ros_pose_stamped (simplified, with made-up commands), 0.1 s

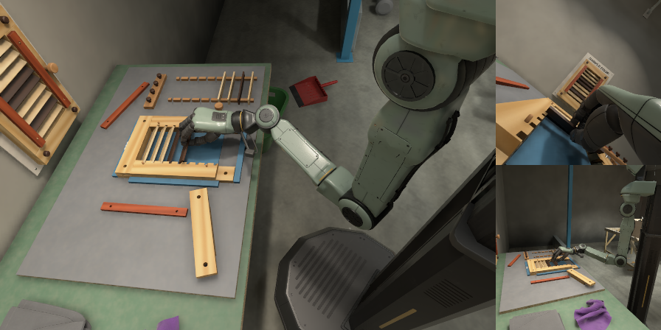R 601 121 60, 59 41 -69, 54 44 72, 2, tips 19 44 148, 30 66 150, 8 64 150, -13 51 67. Base. Camera 16 401 746, 44 -38 -81, -74 -66 -10
pose: {position: {x: 0.6014, y: 0.1211, z: 0.0603}, orientation: {x: 0.402, y: 0.828, z: 0.342, w: 0.189}}
gripper: {position: 0.0016}
thumb: {thumb_x: 0.0190, thumb_y: 0.0443, thumb_z: 0.1482}
index: {index_x: 0.0303, index_y: 0.0656, index_z: 0.1498}
middle: {middle_x: 0.0084, middle_y: 0.0644, middle_z: 0.1503}
ring: {ring_x: -0.0133, ring_y: 0.0511, ring_z: 0.0670}
base: {forward: 0.0000, left: 0.0000, turn_left: 0.000}

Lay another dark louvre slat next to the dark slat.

pose: {position: {x: 0.6057, y: 0.1243, z: 0.0546}, orientation: {x: 0.401, y: 0.823, z: 0.353, w: 0.193}}
gripper: {position: 0.0000}
thumb: {thumb_x: 0.0185, thumb_y: 0.0534, thumb_z: 0.1452}
index: {index_x: 0.0295, index_y: 0.0617, index_z: 0.1485}
middle: {middle_x: 0.0078, middle_y: 0.0592, middle_z: 0.1480}
ring: {ring_x: -0.0133, ring_y: 0.0512, ring_z: 0.0670}
